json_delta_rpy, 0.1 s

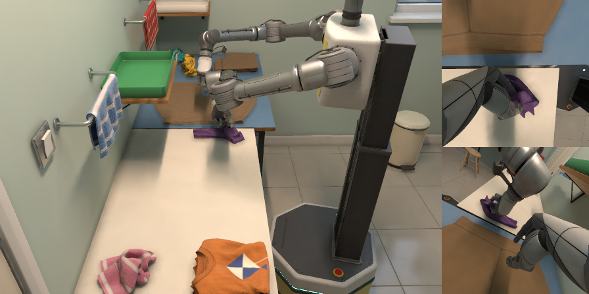R 657 -231 144, 0 1 -100, -8 100 1, 22, tips 14 24 134, 16 78 136, 7 47 80, -11 43 72. L 495 -40 49, -62 52 -58, -45 37 81, 5, tips 16 -36 134, 17 -66 135, 7 -47 80, -11 -43 70. Base. Camera 167 1436 984, 20 -80 -57, -97 -24 -1

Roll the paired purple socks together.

{"left": {"position": {"x": 1.4, "y": -1.8, "z": 6.1}, "rotation": {"roll": -2.4, "pitch": -2.7, "yaw": 0.0}, "thumb": {"thumb_x": -0.5, "thumb_y": 4.1, "thumb_z": -0.1}, "index": {"index_x": -0.3, "index_y": -5.0, "index_z": -0.2}}}
